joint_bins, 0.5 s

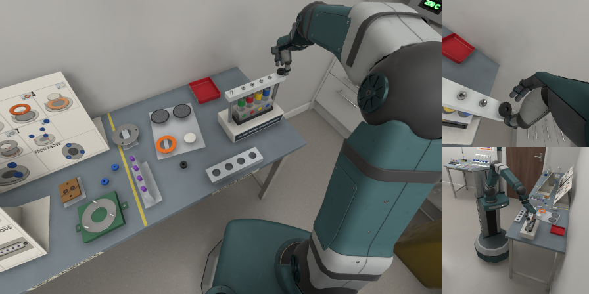R joints -12 20 91 31 -13, 656 132 1008, 4 -12 -99, 93 37 -1, 38, tips 9 19 124, 24 71 125, 6 72 125. Torso joints 525. Base. Camera 7 189 1463, 51 13 -85, 25 -97 0

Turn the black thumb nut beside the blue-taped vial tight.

127 110 155 120 128 92 128 128 128 128 128 128 128 128 128 128 128 128 128
